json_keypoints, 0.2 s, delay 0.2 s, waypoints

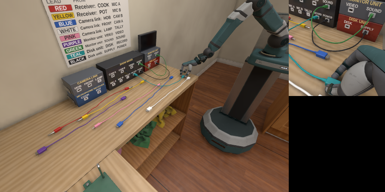R 509 -430 15, 52 7 -85, 15 -99 1, 5, tips 16 31 125, 16 60 126, 6 43 71. Base. Camera 1400 -29 540, -58 -53 -62, -67 74 0
{"arm": {"points": [446.6, -438.3, 116.9, 507.5, -417.6, 14.9, 511.2, -442.7, 15.1], "thumb": [15.8, 31.2, 124.5], "index": [15.6, 59.7, 125.6], "middle": [6.5, 43.4, 71.3]}, "base": [0.0, 0.0, 0.000]}

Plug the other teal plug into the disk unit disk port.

{"arm": {"points": [483.1, -443.4, 132.2, 506.2, -421.8, 16.0, 514.8, -439.8, 16.1], "thumb": [16.0, 34.4, 123.8], "index": [15.9, 56.9, 124.8], "middle": [6.3, 43.9, 72.4]}, "base": [-0.7, 0.0, 0.000]}
